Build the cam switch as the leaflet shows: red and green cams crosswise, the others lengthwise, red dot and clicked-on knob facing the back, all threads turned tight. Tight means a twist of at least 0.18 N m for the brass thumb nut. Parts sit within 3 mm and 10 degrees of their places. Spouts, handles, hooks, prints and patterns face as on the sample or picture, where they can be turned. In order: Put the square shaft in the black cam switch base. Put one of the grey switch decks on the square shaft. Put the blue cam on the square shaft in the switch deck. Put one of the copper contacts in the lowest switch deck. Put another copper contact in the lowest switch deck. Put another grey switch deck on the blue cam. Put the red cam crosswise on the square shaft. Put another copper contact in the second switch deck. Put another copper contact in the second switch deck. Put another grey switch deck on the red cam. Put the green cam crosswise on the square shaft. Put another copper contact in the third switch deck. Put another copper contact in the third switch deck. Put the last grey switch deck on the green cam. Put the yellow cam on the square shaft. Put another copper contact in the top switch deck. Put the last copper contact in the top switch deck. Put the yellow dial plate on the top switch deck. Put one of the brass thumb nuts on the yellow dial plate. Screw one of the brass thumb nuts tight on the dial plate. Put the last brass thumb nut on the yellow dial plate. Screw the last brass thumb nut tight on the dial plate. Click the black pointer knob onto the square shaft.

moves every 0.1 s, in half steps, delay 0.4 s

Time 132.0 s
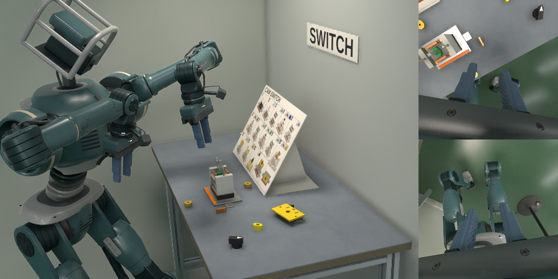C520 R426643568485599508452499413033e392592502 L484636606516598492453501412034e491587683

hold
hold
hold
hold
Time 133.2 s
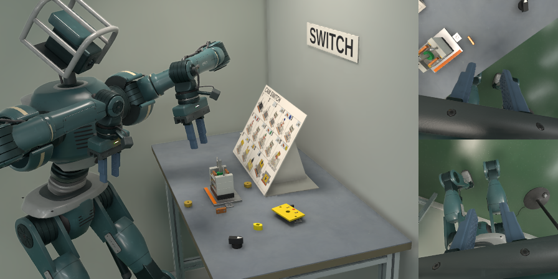C520 R419643568486598509442499418033e377592507 L480633601515598491445501417041e495586676

L508542615503434510500e480534606
L508542617501432510500e472548613
L509542619501432510500e460556615
L509544619499432511500
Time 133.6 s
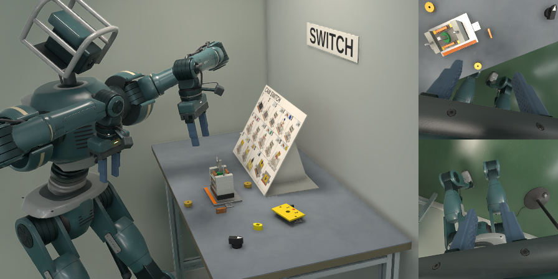C520 R419643568486598510442499419033e377592507 L481636616513599496472500404077e495588687

L507542617499432511500
L508542615497432509500
L508542617496432507500
L510542614496432507500
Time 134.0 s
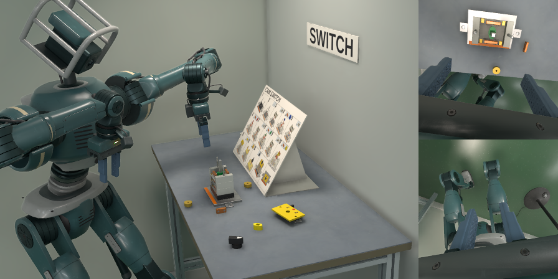C520 R419643568486598510442499419033e377592507 L483645640506600501520500402103e489597711

L510544616494432508500e375580570
L510542614494432506500e369564557
L510542614493432504500e365534545
L512542615493432504500e372512533
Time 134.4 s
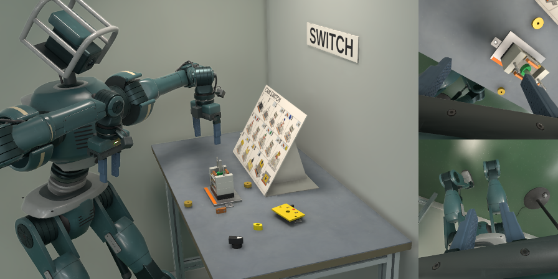C520 R419643568486598510442499419033e377592507 L485654664499600498564499423103e471614734

L514542615492432502500e382514519
L516540614492432500500e403524504
L521534609494432500500e425520500
L527526603496432499500e451516496
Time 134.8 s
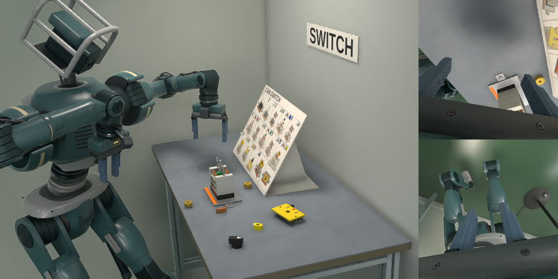C520 R419643568486598510442499419033e377592507 L487663687496599490593500463103e444627746

L534516596500432500500e474510497
L542506590502432501500e500502500
L550496583504432501500e520494502
L555488577507432502500e532490503
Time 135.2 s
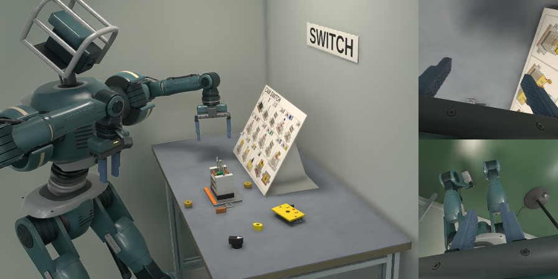C520 R419643568486598509442499419033e377592507 L491671710502599483599500512103e423630749

L556484575507432504500e547484502
L558484574506432506500e551482501
L555484571506432506500e558480499
L555484571504432507500e561480496
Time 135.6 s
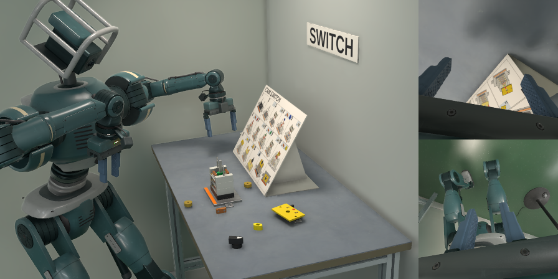C520 R419643568486598509442499419033e377592507 L500672728508599486582501558103e421631748

L555484571504432507500e567482492
L555484571504434507500e565478488
L552486568502436508500
L542494556502446506500
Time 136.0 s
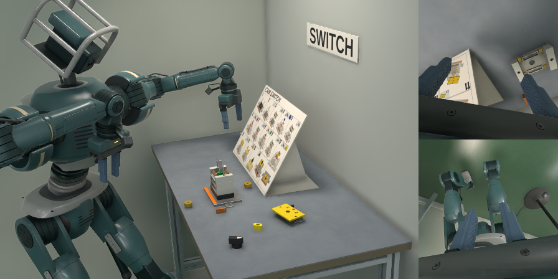C520 R419642568486599509442499419033e377592507 L510669742507599493550502587103e432628749

L534508544501458504500
L523534528501472502500
L513560515501484502500
L504576507
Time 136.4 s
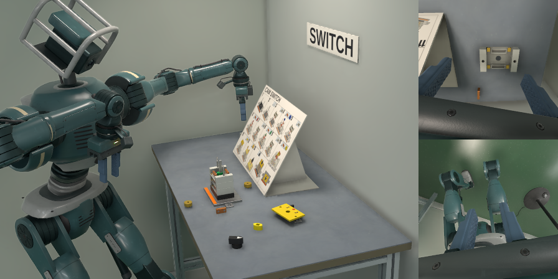C520 R419643568486599509442499419033e377592507 L522666758502600497498503600103e446623746

L502578501
L500562500
L500540500
L500520500
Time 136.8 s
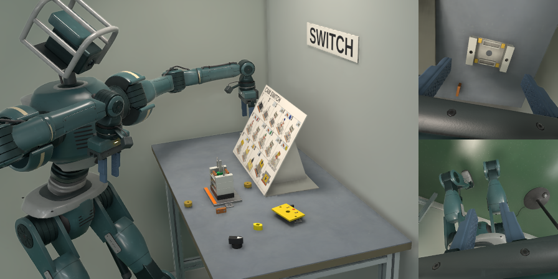C520 R419643568486599509442499419033e377592507 L526675764500600498479502598103e454621744

hold
hold
hold
L500510500
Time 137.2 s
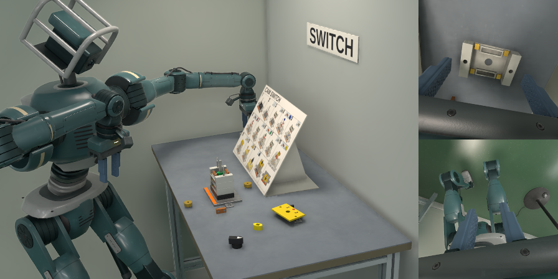C520 R419643568486599509442499419033e377592507 L527685764500600498479502598103e455621743

L500520500
L500530500e499510496
L500530500
L501524502
L501514502502500499500
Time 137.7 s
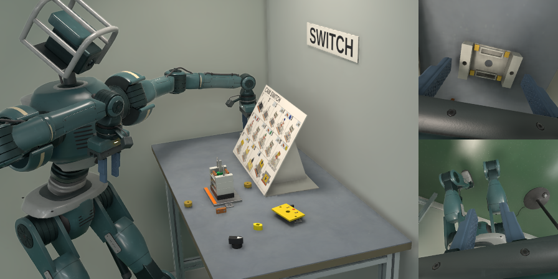C520 R419643568486598509442499419033e377592507 L527688764501600498479502598103e455621743

hold
hold
hold
hold
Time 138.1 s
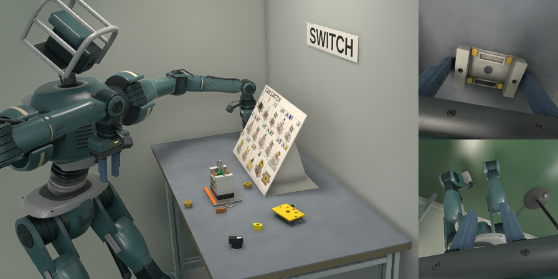C520 R419643568486599509442499418033e377592507 L527693764501600498479502598103e456623742

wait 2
L500500500500500500460
L500500500500500500460
L500500500500500500460
L500500500500500500460
L500498500500500500490
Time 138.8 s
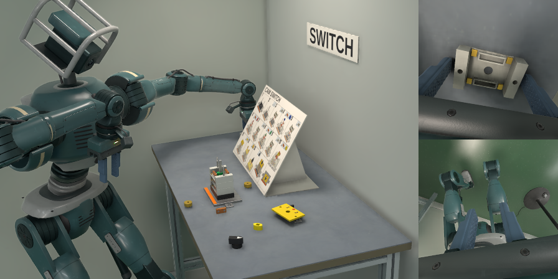C520 R419643568486598509442499419033e377592507 L527693764501600499479502598103e456623743

L500488500500500500490
L499472498500500500490
L496448495
L487426491
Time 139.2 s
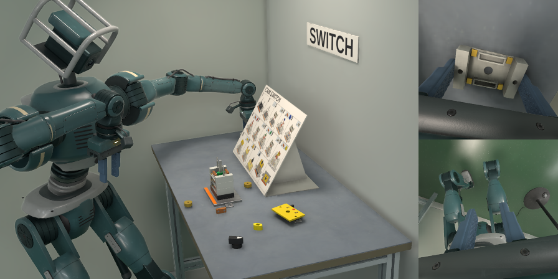C520 R419643568486598509442499419033e377592507 L527693764501600499479502598088e456623743

L465416481
L444416469498498501500
L425420460
L416424452
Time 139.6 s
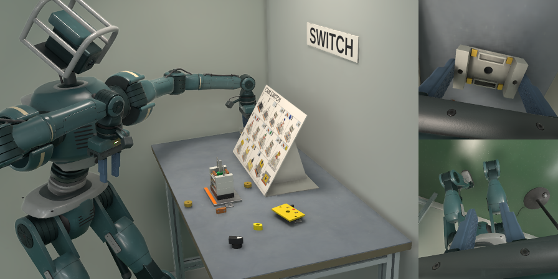C520 R419643568485598509442499419033e377592507 L526686763501600499479502598088e454622743

L413426441500498500500e413478516
L420432428e421442514
Re500504500 L435446409e439430506
L452462391499500502500e469458501
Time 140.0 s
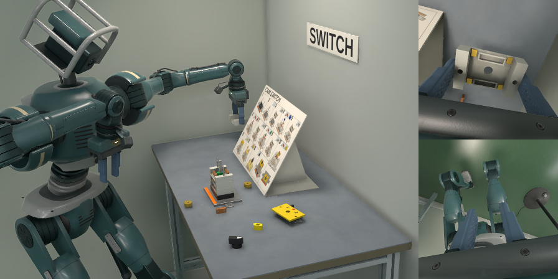C520 R419643568485598509442499419033e378592507 L514669757501600498479502598088e441623748

L473478378e500484500
L486494372
L495500368496498501500
L497502367
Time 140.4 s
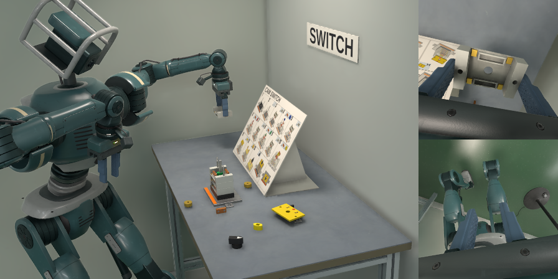C520 R419643568486598509442499418033e378593507 L498656741502600499478501598088e425614750

L498502369
L498502369498498501500e587506484
L498500369
L498500371
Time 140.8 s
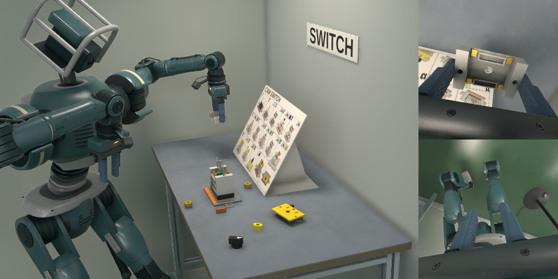C520 R419643568486599509442499419033e378592507 L496653715501600499477501597088e428612750

L498500371
L498500369498498501500
L498500371
L497500373
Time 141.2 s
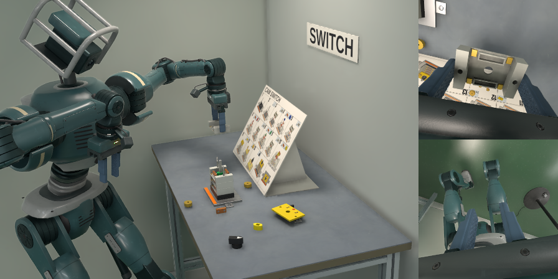C520 R419643568485598509442499419033e378593507 L495653688501600500476501597088e446612747

Re500500500 L497500380500498500500e601506406
L499500387
L500508412
L498518440498498501500
